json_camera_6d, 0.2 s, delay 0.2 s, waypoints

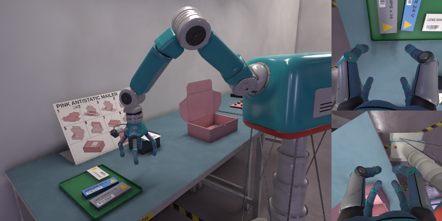R 581 -38 1275, -3 97 23, -37 20 -91, 35, tips 0 -24 123, 25 0 123, 0 24 123, -25 0 123. L -101 157 810, 6 96 27, -100 6 2, 101, tips 0 57 123, 57 0 123, 0 -57 123, -57 0 123. Base. Camera 1282, -5 -96 -27
{"right": {"position": [0.581, -0.038, 1.275], "rotation": [0.929, 0.113, -0.353, -0.369, 0.203, -0.907], "gripper": 0.035, "thumb": [0.000, -0.024, 0.123], "index": [0.025, 0.000, 0.123], "middle": [0.000, 0.024, 0.123], "ring": [-0.025, 0.000, 0.123]}, "left": {"position": [-0.101, 0.157, 0.810], "rotation": [0.000, 0.268, -0.963, -0.998, 0.055, 0.016], "gripper": 0.101, "thumb": [0.000, 0.057, 0.123], "index": [0.057, 0.000, 0.123], "middle": [0.000, -0.057, 0.123], "ring": [-0.057, 0.000, 0.123]}, "base": [0.000, 0.000, 0.000]}

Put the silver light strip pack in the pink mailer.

{"right": {"position": [0.582, -0.038, 1.275], "rotation": [0.929, 0.113, -0.353, -0.370, 0.203, -0.907], "gripper": 0.035, "thumb": [0.000, -0.024, 0.123], "index": [0.025, 0.000, 0.123], "middle": [0.000, 0.025, 0.123], "ring": [-0.025, 0.000, 0.123]}, "left": {"position": [-0.162, 0.211, 0.755], "rotation": [-0.001, 0.265, -0.964, -0.999, 0.052, 0.015], "gripper": 0.101, "thumb": [0.000, 0.058, 0.124], "index": [0.057, 0.000, 0.123], "middle": [0.000, -0.057, 0.123], "ring": [-0.058, 0.000, 0.123]}, "base": [0.000, 0.000, -0.001]}
